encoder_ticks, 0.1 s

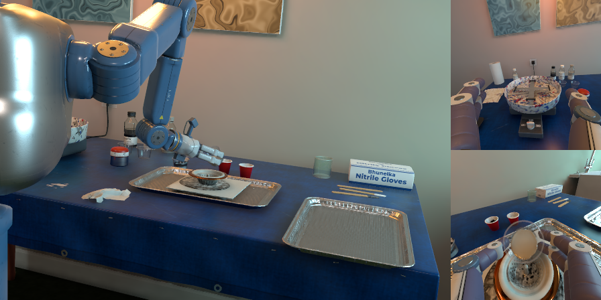R joints 123 20 116 42 73 79, 556 -481 105, 52 -78 -35, -83 -56 -1, 45, tips 0 -35 145, 12 28 147, -12 25 147. L joints 149 32 130 -35 60 66, 625 230 288, 95 -30 -7, -31 -94 -16, 126, tips 0 75 145, 12 -74 147, -12 -74 147. Torso joints 650. Camera -878 -318 414, 97 -14 -20, -12 -99 8
3448,2280,3367,2523,2882,2945,45,0,-35,145,12,28,147,-12,25,147,3739,2413,3527,1652,2733,2801,126,0,75,145,12,-74,147,-12,-74,147,650

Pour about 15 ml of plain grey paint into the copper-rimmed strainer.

3405,2257,3355,2518,2944,2985,30,0,-31,145,12,22,146,-12,23,145,3739,2412,3527,1652,2733,2801,126,0,75,145,12,-74,147,-12,-74,147,650
